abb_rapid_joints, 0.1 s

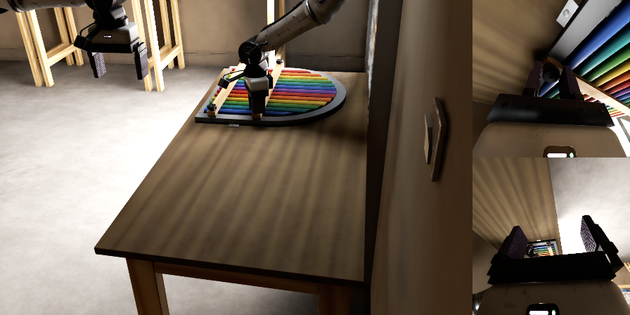R joints 65 7 -85 92 65 -92 84, 443 74 298, 0 0 -100, 0 -100 0, 94. L joints 34 59 -125 121 4 -55 -140, 82 301 59, 0 0 -100, -91 -42 0, 33. Torso joints 619. Base. Camera 1387 594 669, -83 -23 -50, -24 97 -6
T_ROB_R: MoveAbsJ [65.0,6.8,-85.4,92.5,65.2,-92.4,84.2], vmax, fine, tool0;
T_ROB_R: g_MoveTo 94.0;
T_ROB_L: MoveAbsJ [34.3,59.5,-125.1,120.6,3.6,-55.4,-140.1], vmax, fine, tool0;
T_ROB_L: g_MoveTo 32.7;
Set_torso [619.1];
Set_base [0.0,0.0,0.0];

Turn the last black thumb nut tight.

T_ROB_L: MoveAbsJ [31.0,60.5,-120.9,120.6,4.1,-55.6,-130.2], vmax, fine, tool0;
T_ROB_L: g_MoveTo 40.7;
